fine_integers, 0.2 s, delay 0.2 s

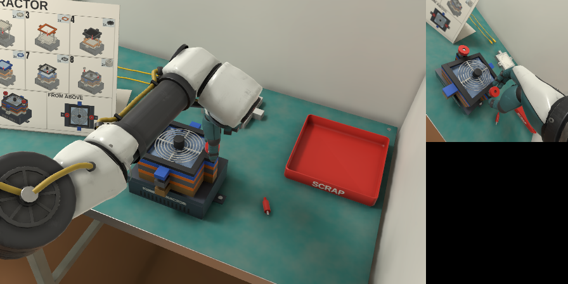R 450 -524 148, -1 -1 -100, 92 40 -1, 33, tips 15 23 125, 24 71 126, 6 71 125, -9 40 58, -21 40 54. Base. Camera -126 -735 733, 68 25 -69, 39 -92 6
45036,-52409,14751,-17156,-26268,138,3307,1542,2312,12455,2414,7118,12576,636,7120,12518,-936,4049,5833,-2149,4041,5369,0,0,0

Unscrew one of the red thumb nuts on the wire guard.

45122,-52181,14757,-24500,-19725,-64,3455,1555,2157,12465,2314,7218,12576,634,7115,12505,-1033,3990,6385,-2134,3978,5831,-4,-6,-1
